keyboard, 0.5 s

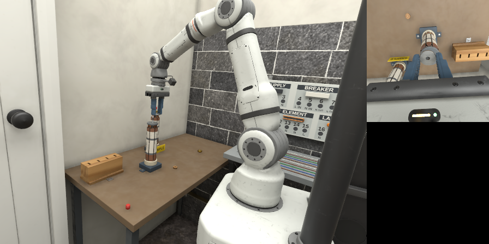R -109 166 876, 0 100 -1, -59 -1 -81, 31. Base. Camera 450, 2 23 97, 100 -9 0

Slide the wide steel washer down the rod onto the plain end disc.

> a15 f9 w7 x8
